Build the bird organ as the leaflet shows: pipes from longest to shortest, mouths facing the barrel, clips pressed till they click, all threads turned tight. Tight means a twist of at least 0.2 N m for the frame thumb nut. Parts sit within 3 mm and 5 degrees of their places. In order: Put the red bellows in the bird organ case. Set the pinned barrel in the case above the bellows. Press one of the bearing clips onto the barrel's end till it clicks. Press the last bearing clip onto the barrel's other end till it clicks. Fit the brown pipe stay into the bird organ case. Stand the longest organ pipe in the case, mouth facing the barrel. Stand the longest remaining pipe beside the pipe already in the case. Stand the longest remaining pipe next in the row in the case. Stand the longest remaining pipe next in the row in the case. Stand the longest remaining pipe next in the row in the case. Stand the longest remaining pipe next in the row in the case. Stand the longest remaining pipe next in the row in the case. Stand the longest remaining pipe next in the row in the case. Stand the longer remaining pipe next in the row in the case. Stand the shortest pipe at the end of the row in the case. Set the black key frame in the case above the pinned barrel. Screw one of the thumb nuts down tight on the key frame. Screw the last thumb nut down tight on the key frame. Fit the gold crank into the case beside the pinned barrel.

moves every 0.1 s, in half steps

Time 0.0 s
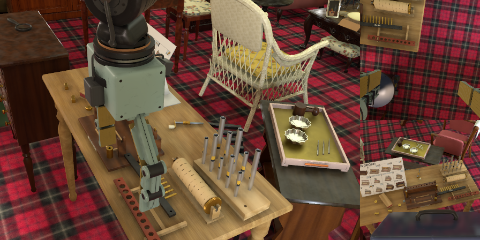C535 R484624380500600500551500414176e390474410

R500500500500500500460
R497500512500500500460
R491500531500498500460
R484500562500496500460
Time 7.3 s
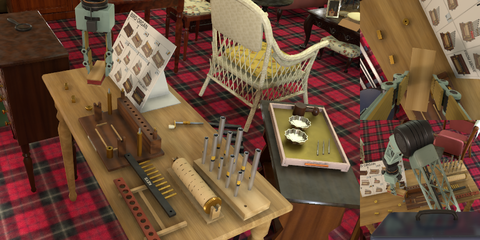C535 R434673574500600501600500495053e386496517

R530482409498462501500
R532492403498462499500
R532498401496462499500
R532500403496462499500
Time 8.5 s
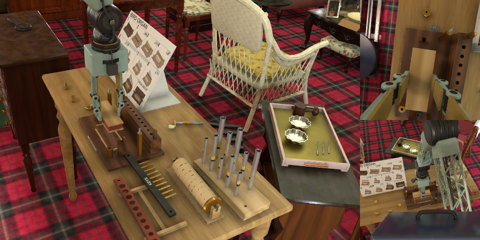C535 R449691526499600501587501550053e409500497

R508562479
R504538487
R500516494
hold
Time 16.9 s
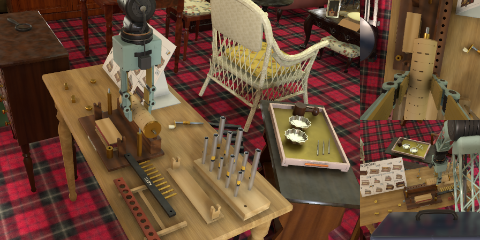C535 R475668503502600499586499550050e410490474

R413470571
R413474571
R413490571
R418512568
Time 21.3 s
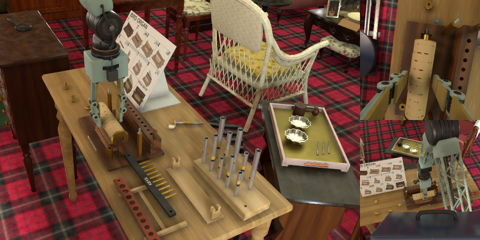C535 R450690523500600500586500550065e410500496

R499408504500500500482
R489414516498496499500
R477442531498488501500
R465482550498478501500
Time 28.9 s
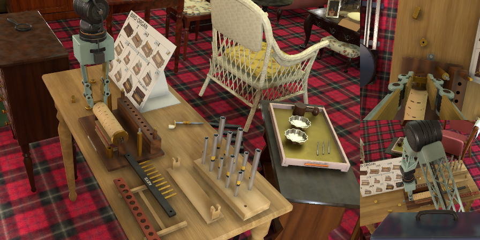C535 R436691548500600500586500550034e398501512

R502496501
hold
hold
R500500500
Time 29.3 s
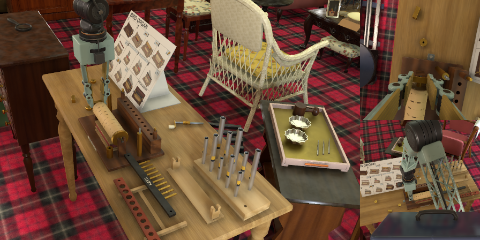C535 R436691548500600500586500550034e398501512

hold
hold
hold
R500500500500500500510
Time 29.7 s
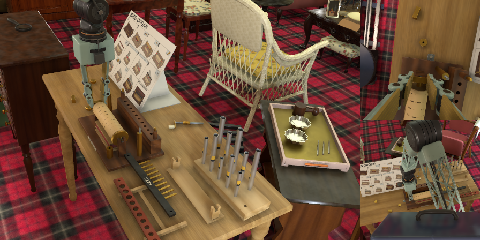C535 R436691548500600500586500550034e398500512

R500500500500500500508
hold
hold
R500492500
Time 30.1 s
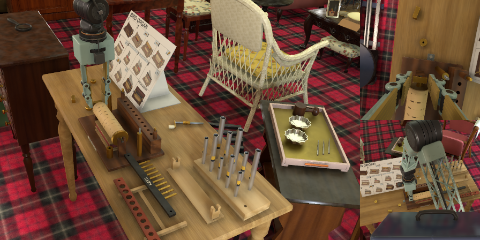C535 R436691548500600500586500550042e398500512

R500474500
R497456503500496500504
R487448515500488500500
R477462531500474500500
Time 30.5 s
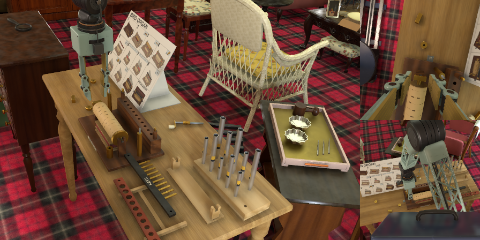C535 R434682550500600500583500555046e393496509

R464496546500456500500
R455526556498440499500
R451542561500434500500
R449542562500434500500
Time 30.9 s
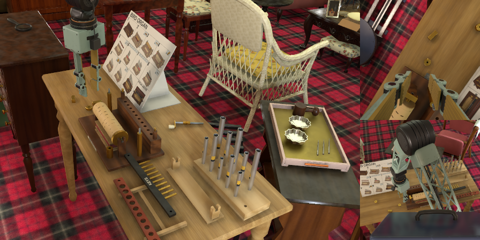C535 R425687562501600500553500585046e388498517

R449542562502436501500
R446544564501436502500
R447542562501436502500
R449542562504436501500
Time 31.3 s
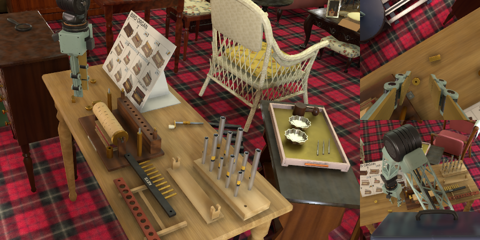C535 R414695575501600499509501600046e384505530

R451540561504440501500
R458534552504448501500
R469526537502462501500
R482516520502478501500
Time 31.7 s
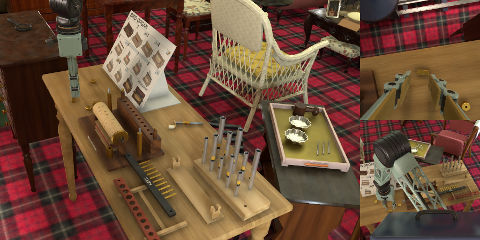C535 R406702584501600499475501597046e379511540

R491506508
R499502502503498503500
hold
hold
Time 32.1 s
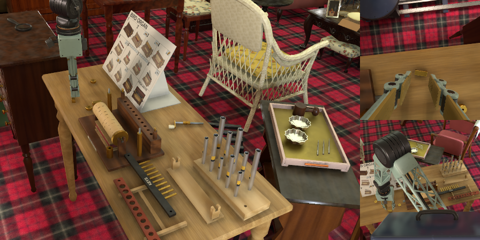C535 R406702585500600500473500596046e379512540

hold
R500508500
R499518502
R499530502
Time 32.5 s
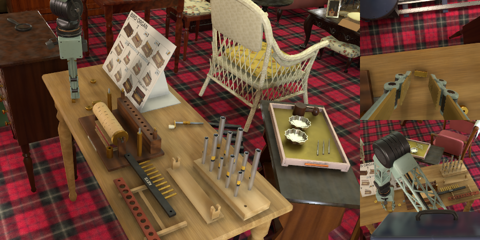C535 R406705585500600500473500596046e380513541

R500534500
R500528500
R500520500501502498475
R500510500
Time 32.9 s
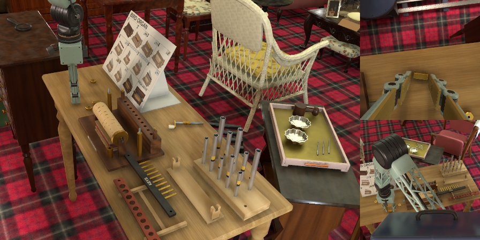C535 R406710585500600500474500597046e382518544

R498506499500500500500
hold
hold
hold
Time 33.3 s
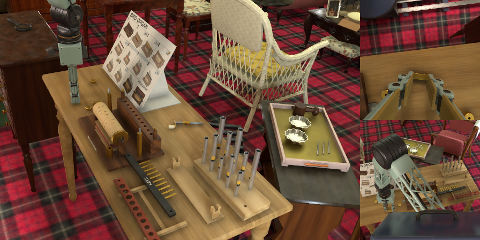C535 R406711585500600500474500597034e382518544

R502482499
R504464495500502500500
R514446479500510500500
R526444462500518500500
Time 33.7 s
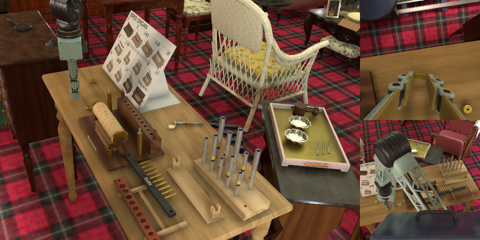C535 R408703582500600501478499598034e381513540

R539434444500526500500
R546428432499532502500
R551426425498534501500
R551430425496534501500
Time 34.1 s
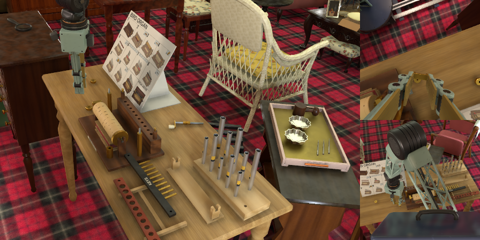C535 R417688568500600502501498600034e384501525

R552440421496534501500
R557450418496532499500
R560464415496534499500
R558476415496536499500
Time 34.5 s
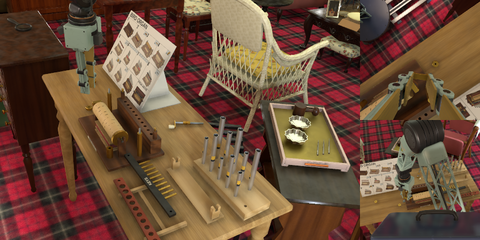C535 R428678551500600502525498597034e387492509

R561488411496536499500
R564496406496536499500
R567502405496536499500
R567502403496536499500
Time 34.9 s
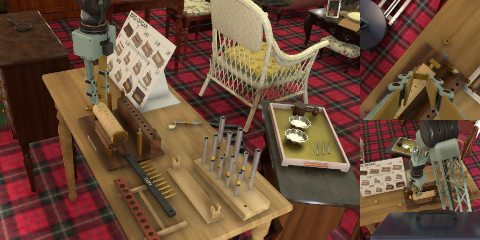C535 R442677532499600502549499587034e395490497

R565502402496534499500
R565500402496534499500
R567502403497534497500
R564502406497534497500
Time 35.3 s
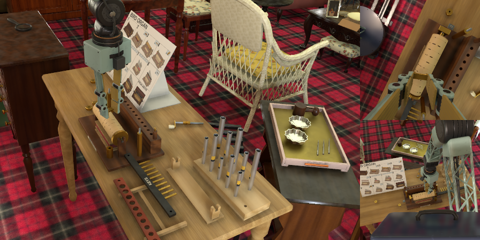C535 R455677512499600502569499572034e404490484

R557502416497532497500
R549506429496532499500
R538524446494528498500
R530542459496522499500
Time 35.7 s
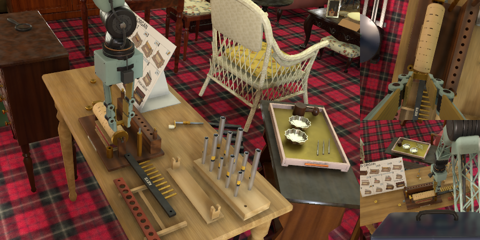C535 R464680499499600501583500556034e411492475

R517544476497516497500
R507534490499512498500
R500520500
hold
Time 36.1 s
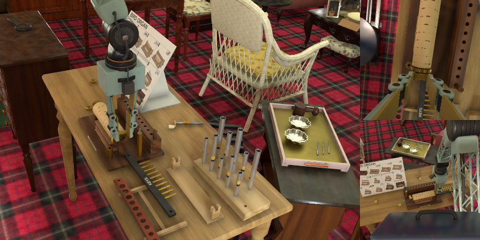C535 R466687496500600500587500550034e416496475

hold
hold
R500508500
R500514500
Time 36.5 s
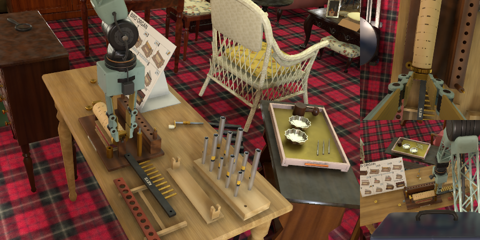C535 R466687496500600500587500550034e417497476

R502520501
R500520500
R500520500
R500518500
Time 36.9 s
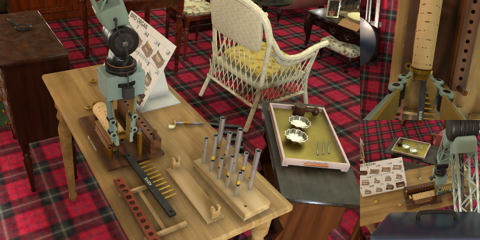C535 R466691496500600501587500550034e419499477

R500518500
R500524500
R500526500
R500524500
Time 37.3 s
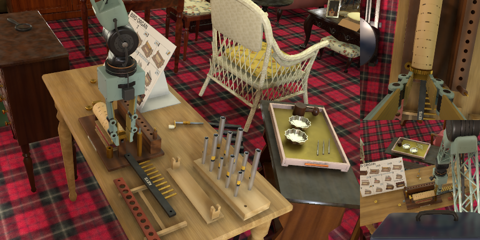C535 R466691496500600501587500550034e420500476

R500518500
R500510500
R499502502
R499496502
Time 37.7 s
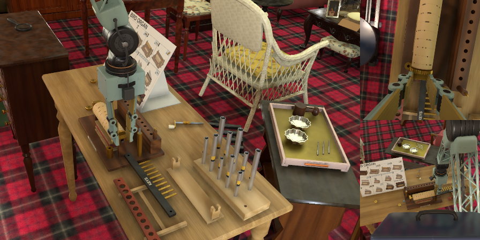C535 R466691496500600501587500550034e419499476

hold
hold
R500500500
hold
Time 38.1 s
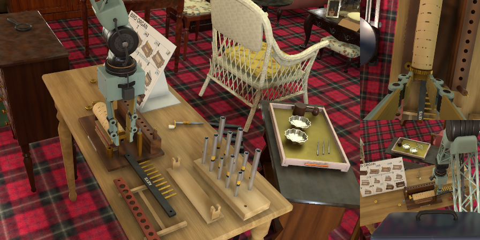C535 R466691496500600501587500550034e419499476

hold
hold
R500500500500500500510
R500500500500500500508
hold
